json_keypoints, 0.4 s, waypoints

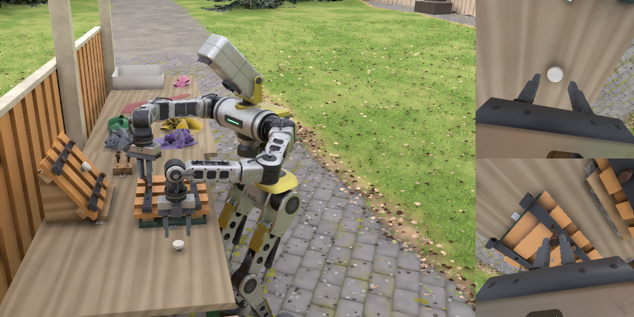R 520 33 157, 0 0 -100, 51 -86 0, 18. L 551 299 68, 0 0 -100, -88 48 0, 55. Base. Camera 1168 1409 818, -56 -74 -37, -80 61 1
{"right": {"points": [520.0, 33.3, 276.9, 510.4, 49.7, 156.8, 530.2, 16.7, 156.9]}, "left": {"points": [550.9, 298.9, 187.7, 518.3, 316.9, 67.6, 584.2, 280.9, 67.8]}, "base": [0.0, 0.0, 0.000]}

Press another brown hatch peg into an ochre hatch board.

{"right": {"points": [520.5, 37.8, 270.6, 515.8, 46.8, 150.6, 526.3, 29.2, 150.6]}, "left": {"points": [551.0, 298.9, 187.8, 518.3, 316.7, 67.7, 584.2, 280.6, 67.9]}}
